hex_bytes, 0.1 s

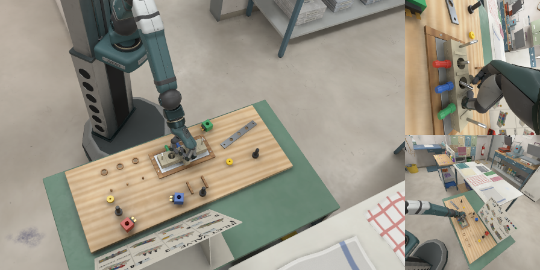R 17 1208 669, -29 90 -33, 85 9 -51, 10, tips 18 29 106, 18 65 108, 7 44 74. Base. Camera 1264, 7 84 54, 100 -8 0

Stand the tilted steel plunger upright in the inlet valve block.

800800800800800800E48800800800800800800800800800800800800
